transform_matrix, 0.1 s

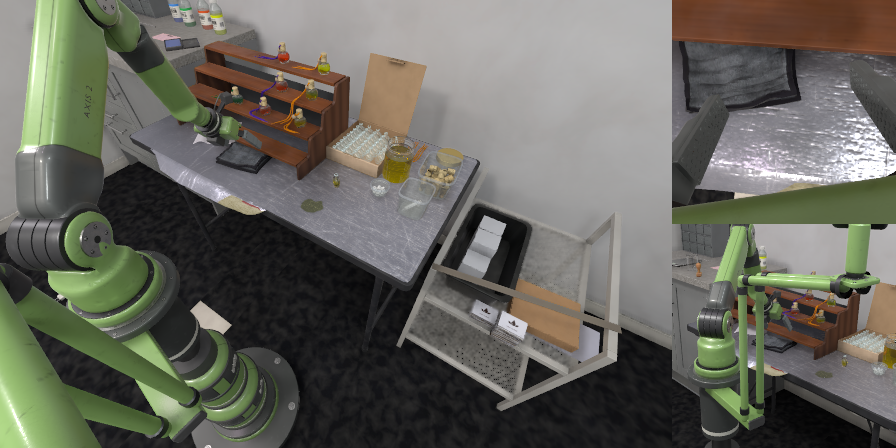R 447 307 125, 59 19 -79, 42 -90 10, 104. Camera 58 -428 634, 49 44 -75, 67 -75 0
matrix: 0.690 0.423 0.587 0.447 0.390 -0.901 0.191 0.307 0.610 0.097 -0.786 0.125; gripper: 0.104

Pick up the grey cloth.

matrix: 0.660 0.395 0.639 0.454 0.314 -0.918 0.243 0.359 0.683 0.040 -0.730 0.112
